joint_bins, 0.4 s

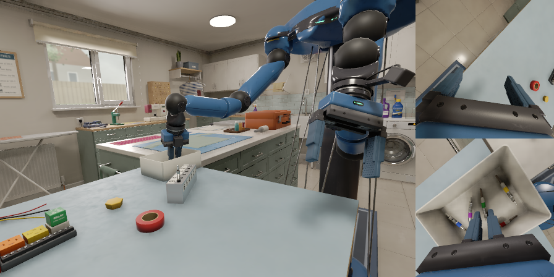R joints -22 50 47 -18 -100 -80, 669 -54 49, 5 -30 -95, -99 -15 0, 17. L joints 34 10 131 1 -111 -144, 442 459 143, 42 27 -87, 87 -39 30, 94. Torso joints 695. Camera 775 722 256, -30 -94 -17, -95 31 -4

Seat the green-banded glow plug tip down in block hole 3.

128 130 108 128 144 132 45 128 128 128 128 128 128 255 128
